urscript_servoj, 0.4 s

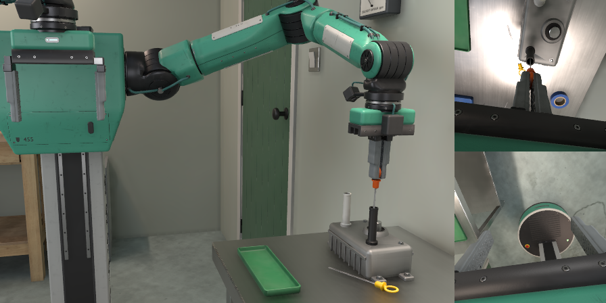R joints 109 9 -93 82 -71 92 -107, 575 61 332, 0 0 -100, 0 -100 0, 110. L joints -38 117 17 81 116 -73 -1, 555 625 208, -2 -1 -100, 0 100 -1, 4. Torso joints 631. Camera 1280 157 392, -96 23 -18, 23 97 0
servoj([1.9054, 0.1505, -1.6243, 1.4352, -1.2447, 1.6129, -1.8589]) # right
rq_move(0) # right
servoj([-0.6627, 2.0474, 0.3025, 1.4104, 2.0299, -1.2663, -0.0100]) # left
rq_move(246) # left
set_torso([0.631])

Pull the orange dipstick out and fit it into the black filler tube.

servoj([1.9055, 0.1514, -1.6242, 1.4363, -1.2445, 1.6128, -1.8584]) # right
servoj([-0.7290, 2.0395, 0.3085, 1.4161, 2.0197, -1.1996, -0.0042]) # left
rq_move(255) # left
